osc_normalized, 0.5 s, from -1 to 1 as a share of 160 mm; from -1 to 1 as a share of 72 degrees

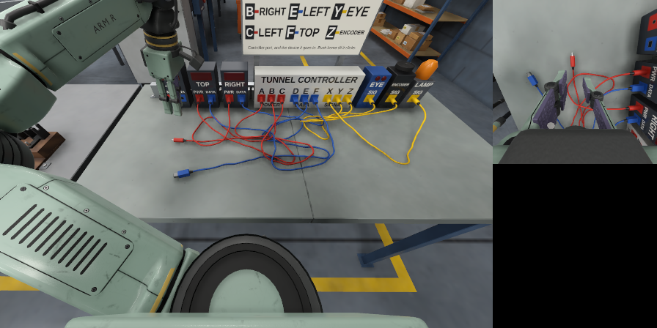R 669 198 141, 2 14 -99, 99 -11 0, 28. Base. Head 0 52. Camera 231 0 428, 62 0 -78, 0 -100 0

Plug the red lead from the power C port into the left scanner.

[-0.067, 0.152, -0.264, -0.002, -0.003, 0.073, 0.53, 0.000, 0.000, 0.000, 0.000, 0.000]
